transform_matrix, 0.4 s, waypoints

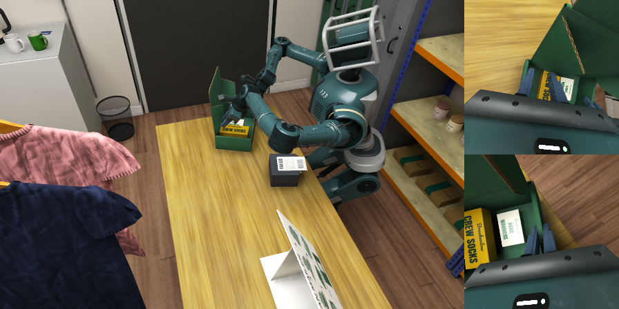R 474 -80 862, 55 1 -84, 2 -100 0, 9. L 519 135 942, 53 -14 -84, 1 -99 17, 30. Base. Camera 270 1274 1884, 14 -70 -70, -98 -17 -2
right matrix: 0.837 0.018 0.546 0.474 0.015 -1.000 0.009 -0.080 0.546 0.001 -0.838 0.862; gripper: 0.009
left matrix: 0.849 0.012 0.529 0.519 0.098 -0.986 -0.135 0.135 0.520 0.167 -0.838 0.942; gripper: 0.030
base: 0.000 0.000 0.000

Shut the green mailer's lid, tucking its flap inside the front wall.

right matrix: 0.837 0.025 0.546 0.474 0.021 -1.000 0.014 -0.079 0.547 -0.001 -0.837 0.862; gripper: 0.007
left matrix: 0.833 0.134 0.537 0.477 0.270 -0.946 -0.181 0.133 0.484 0.295 -0.824 0.972
